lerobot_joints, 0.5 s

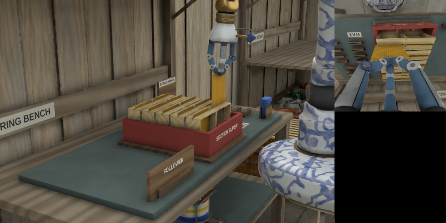R joints 61 -19 52 115 18 74 -73, 379 28 1108, 8 3 -100, 52 85 7, 0, tips 0 -7 146, 6 3 146, -8 4 147. Torso joints 507. Base. Camera -204 1318 1373, 50 -82 -27, -86 -51 -1
{"j1.pos": 61.3, "j2.pos": -18.7, "j3.pos": 51.9, "j4.pos": 114.5, "j5.pos": 17.8, "j6.pos": 73.7, "j7.pos": -73.0, "grip.pos": 0, "thumb_x.pos": 0.0, "thumb_y.pos": -7.3, "thumb_z.pos": 145.8, "index_x.pos": 6.5, "index_y.pos": 3.5, "index_z.pos": 146.0, "middle_x.pos": -7.8, "middle_y.pos": 4.4, "middle_z.pos": 146.9, "t1.pos": 506.6, "forward.pos": 0.0, "left.pos": 0.0, "turn_left.pos": 0.0}

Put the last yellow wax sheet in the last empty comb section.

{"j1.pos": 61.2, "j2.pos": -18.7, "j3.pos": 53.3, "j4.pos": 115.0, "j5.pos": 17.2, "j6.pos": 72.9, "j7.pos": -72.0, "grip.pos": 0, "thumb_x.pos": -1.0, "thumb_y.pos": -0.3, "thumb_z.pos": 142.0, "index_x.pos": -2.7, "index_y.pos": 1.4, "index_z.pos": 141.7, "middle_x.pos": 5.1, "middle_y.pos": -5.6, "middle_z.pos": 138.0, "t1.pos": 506.5, "forward.pos": -0.2, "left.pos": -0.1, "turn_left.pos": 0.0}
